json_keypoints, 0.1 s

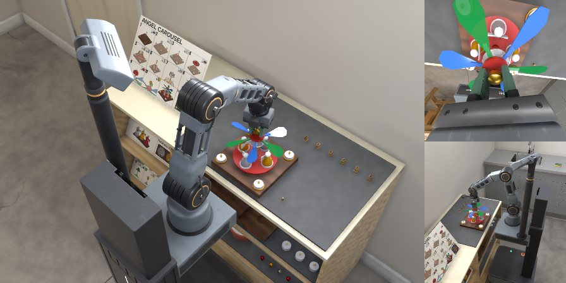R 431 26 198, 0 0 -100, 33 -94 0, 27. Base. Camera -457 -639 1421, 46 46 -76, 69 -72 -2
{"arm": {"points": [431.7, 25.4, 318.5, 423.8, 48.0, 198.6, 439.2, 3.9, 198.4]}, "base": [0.0, 0.0, 0.000]}

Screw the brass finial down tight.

{"arm": {"points": [431.5, 25.7, 318.5, 421.1, 55.4, 198.7, 441.3, -2.9, 198.4]}}
